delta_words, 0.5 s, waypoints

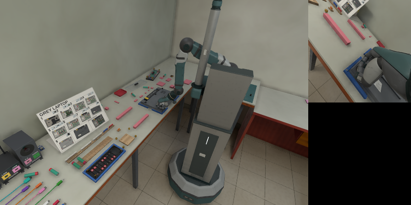R 110 905 1166, -5 100 -2, -96 -4 27, 0, tips 17 39 102, 20 52 103, 6 44 74. Base. Camera 1737, 3 58 81, 100 -5 0

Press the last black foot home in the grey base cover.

R right 6 up 63 away 27 cw 3 tipright 1 open 19t499480505i496524505m500500500 B500500501
